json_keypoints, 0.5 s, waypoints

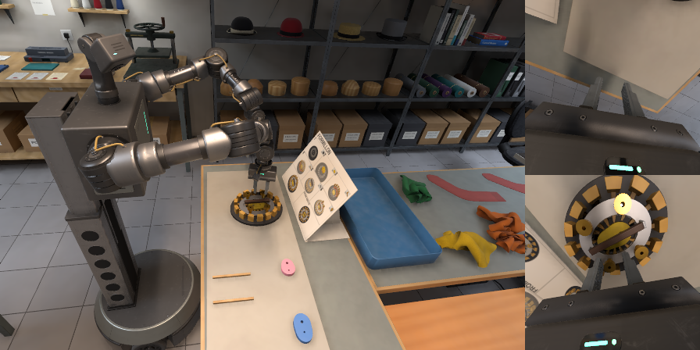R 564 -61 101, -1 0 -100, -96 28 1, 35. L 569 180 126, 0 0 -100, -99 -17 0, 35. Base. Camera 328 -964 904, 20 77 -61, 98 -20 7
{"right": {"points": [565.6, -61.0, 220.9, 590.8, -69.3, 100.6, 537.9, -53.6, 101.1]}, "left": {"points": [569.3, 180.0, 246.1, 542.0, 175.3, 126.2, 596.3, 184.7, 126.1]}, "base": [0.0, 0.0, 0.000]}

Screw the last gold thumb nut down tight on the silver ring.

{"right": {"points": [583.0, -40.4, 220.6, 610.8, -39.7, 100.7, 555.6, -40.8, 100.6]}, "left": {"points": [569.3, 179.2, 246.4, 541.9, 174.5, 126.5, 596.2, 184.1, 126.4]}, "base": [0.5, 0.0, 0.000]}
